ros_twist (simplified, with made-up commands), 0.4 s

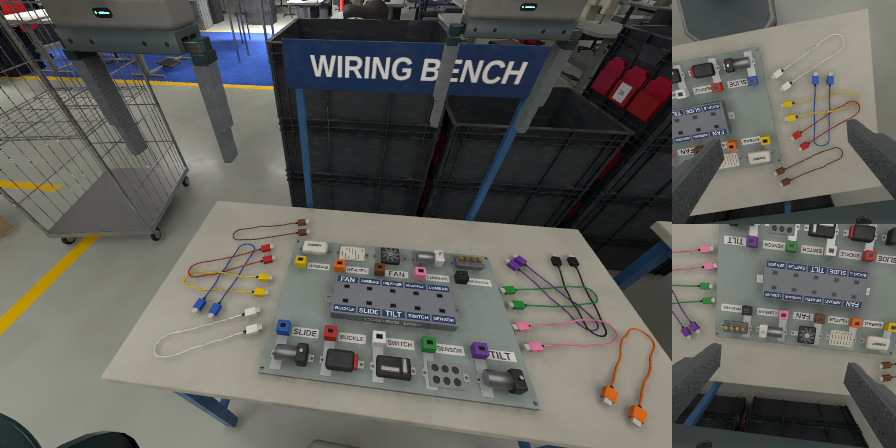R 612 -154 463, 0 0 -100, 0 100 0, 128. L 445 278 469, 0 0 -100, 0 100 0, 128. Base. Head 9 45. Camera 138 14 660, 70 11 -71, 15 -99 0

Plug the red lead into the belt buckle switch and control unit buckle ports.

right_twist: {linear: {x: 0.001, y: 0.003, z: 0.000}, angular: {x: -0.01, y: 0.00, z: 0.00}}
right_gripper: {position: 0.128}
left_twist: {linear: {x: 0.001, y: 0.003, z: -0.001}, angular: {x: 0.00, y: 0.00, z: 0.00}}
left_gripper: {position: 0.128}
cmd_vel: {linear: {x: 0.113, y: 0.089}, angular: {z: 0.088}}
head: {pan: 0.00, tilt: 0.00}
